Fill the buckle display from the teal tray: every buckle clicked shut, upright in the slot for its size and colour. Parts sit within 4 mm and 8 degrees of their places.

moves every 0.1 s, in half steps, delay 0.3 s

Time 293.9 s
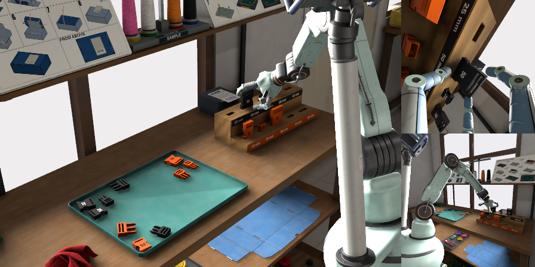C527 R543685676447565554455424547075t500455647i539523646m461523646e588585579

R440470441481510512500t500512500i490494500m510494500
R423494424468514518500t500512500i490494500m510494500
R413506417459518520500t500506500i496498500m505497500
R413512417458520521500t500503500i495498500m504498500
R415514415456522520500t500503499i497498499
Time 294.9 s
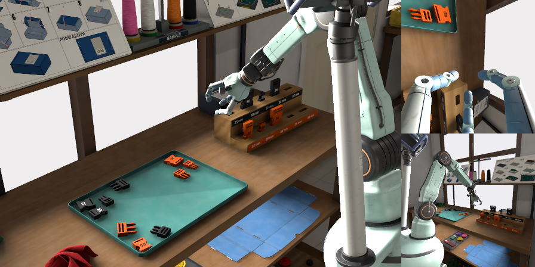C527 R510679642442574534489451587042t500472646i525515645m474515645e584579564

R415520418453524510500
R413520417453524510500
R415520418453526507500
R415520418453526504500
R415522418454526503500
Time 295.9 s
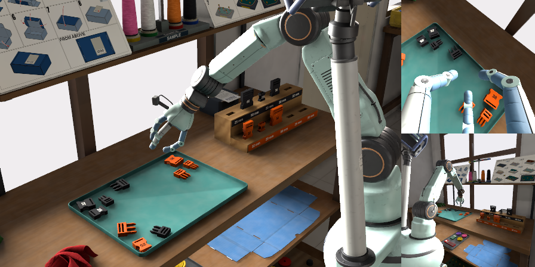C527 R465690597439579498534529589046t500469647i527515646m473516646e564588565

R415526418459524493500
R415528418468518494500
R416530420480510496500
R417532421
R424532429
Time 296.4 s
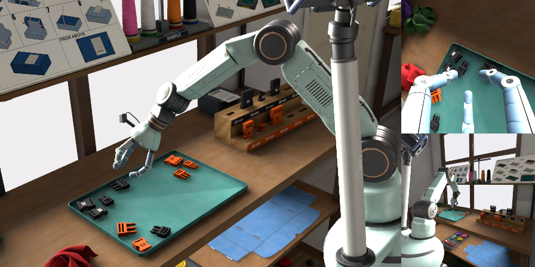C527 R440698571441578478557559557046t500469647i527515646m473516646e547600564

R436530439500502503500
R457526460
R477518480
R492508494
R499504498
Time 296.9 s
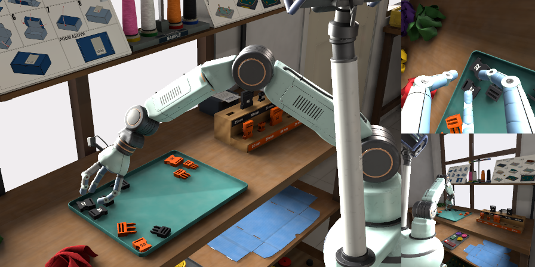C527 R420706552442577475559562552046t500469647i527515646m473516646e533614557

hold
hold
R501508502
R501514502500498500500
R501514502
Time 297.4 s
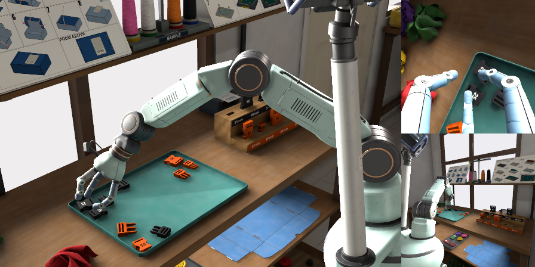C527 R418708550441577475559562552046t500469647i527515646m473516646e530617555

R501508502
R503504497
R505502496
R508500493m499502501
R511500488
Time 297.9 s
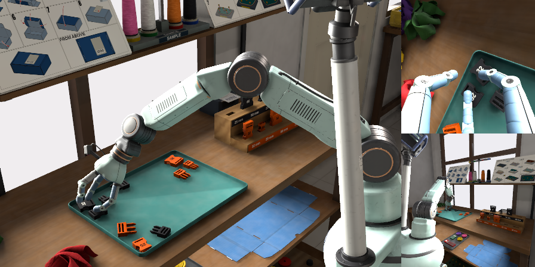C527 R419711550441577474558562552046t500469647i527515646m473515646e530618556

R518500481m498503501
R523500477
R521500479
R515500484
R509490492m497502501
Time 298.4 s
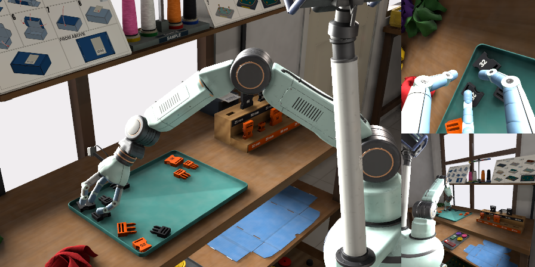C527 R422711547441577475559562552045t500469647i527515646m474514646e531616555

R507478496499500498500
R520482496492500494500m499500500
R533496492485500489500m501499500
R530508492484500488500
R522516494487500488500
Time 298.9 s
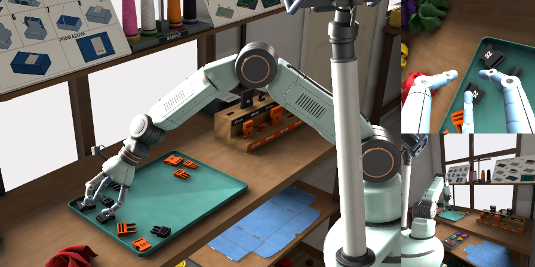C527 R426708544442577474559562551047t500469647i527515646m472517647e534611553

R510512496492498491500
hold
R500500500500500500500
hold
hold
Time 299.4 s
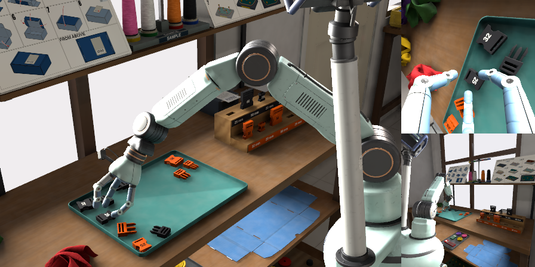C527 R432710542449579465565562545046t500469647i527515646m473516647e535611555

R498512501
R497524503
R498526501
R500520500t500505500i495497500m505497500
R500512500i492495500
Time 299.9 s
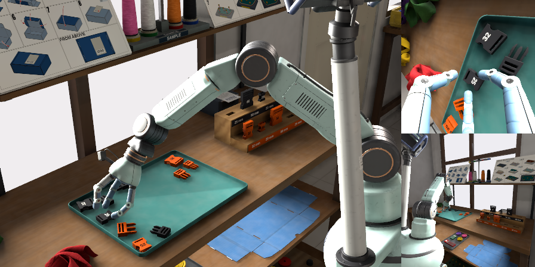C527 R432712542449579465565562545046t500469647i527515646m473516647e534611555

Rt500506500i496498500m505498500
Rt500505500i500501500m501501500
Rt500502499i497499499m503500499
Rt500503498i492497497m508497497
Rt500506497i488494496m512495496
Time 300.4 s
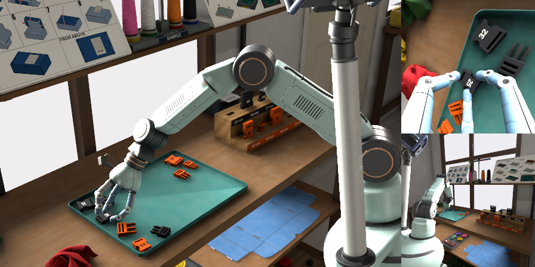C527 R432715542449579465565562545036t500475647i523512647m476512647e533613556

Ri488494495m512495495
hold
Rm512497496
hold
hold
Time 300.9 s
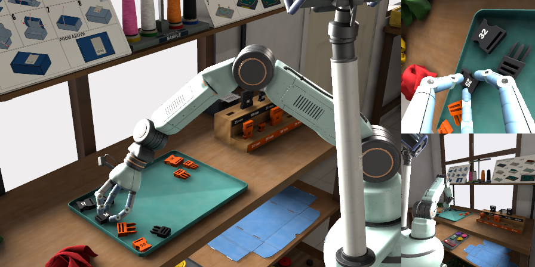C527 R432715542449579465565562545028t500482644i522508646m477509646e533614556

hold
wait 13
R500486500t500498501i492500498m508500498
R504472505501500502500t500499500i489499496m511499496
R521456524510494505500t500501500i489498496
R539448548522488510500i488498496m512498496
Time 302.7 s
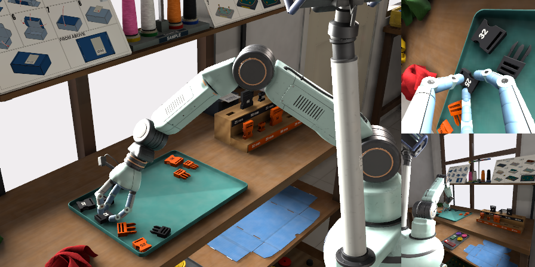C527 R432715542449579465565562545027t500483644i522508646m477508646e533614556

R557450567533482513500
R569458581543476515500
R572464588547474514500
R575468588549474513500
R576472590549472510500
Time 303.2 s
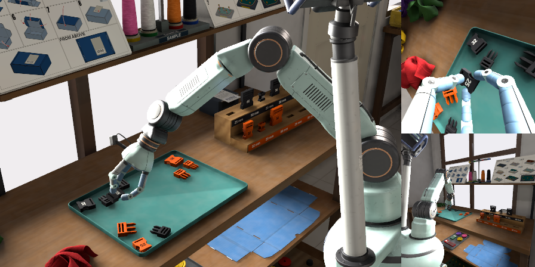C527 R439704552446580473556558559027t500483644i522508646m477508646e542602557

R578474591549472507500
R575476591548476506500
R575478591545478503500
R576480593543478500500
R576482593540480500500
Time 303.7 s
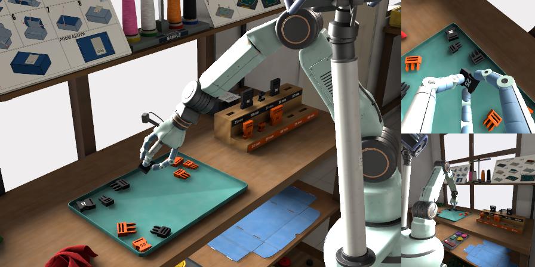C527 R461694580439579497529526592027t500483644i522508646m477508646e560588560

R578484594538482498500
R578484594537484497500
R576486593537484497500
R575488591534484497500
R576488593534484494500
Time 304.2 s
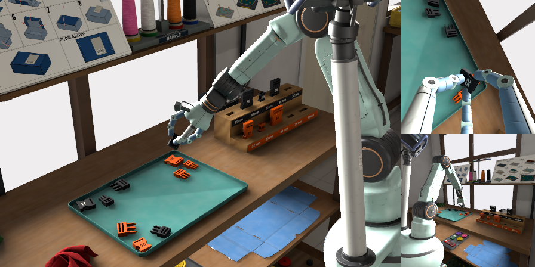C527 R482689606438577515510489599027t500483644i522508646m477508646e573582561

R576490593536486492500
R576492593537486491500
R575494594539484490500
R575496594540484488500
R572500591542484487500
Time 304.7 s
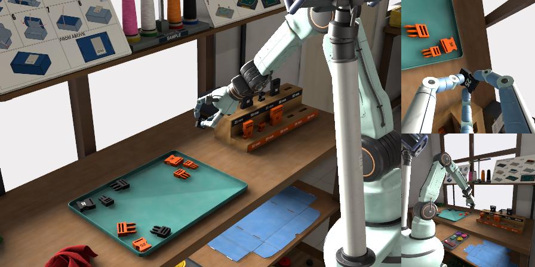C527 R503686632438572530495458591027t500483644i522508646m477508646e581580564

R567504582545484484500
R556508570546484483500
R539512548541488483500
R522512526531492486500
R508508509516494491500
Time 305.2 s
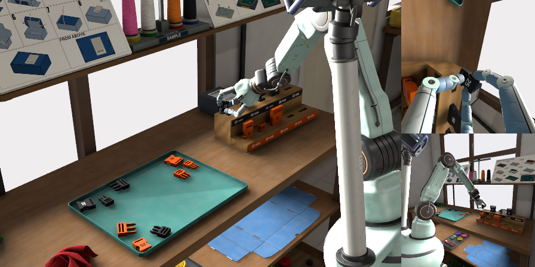C527 R522685657440564547476429566027t500483644i522508646m477508646e583582571

R501502502506498498500
hold
hold
hold
hold
